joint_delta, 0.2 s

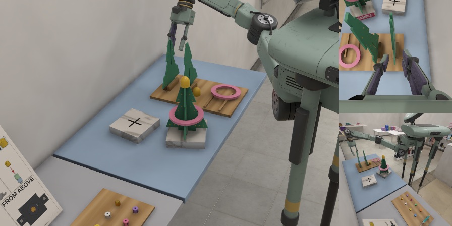R joints 42 103 -80 50 -49 109 -89, 806 -56 165, -20 54 -82, 94 34 0, 34. Torso joints 608. Base. Camera -349 993 911, 63 -54 -57, -68 -73 -6

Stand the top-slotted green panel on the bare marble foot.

R524479501572499458528500
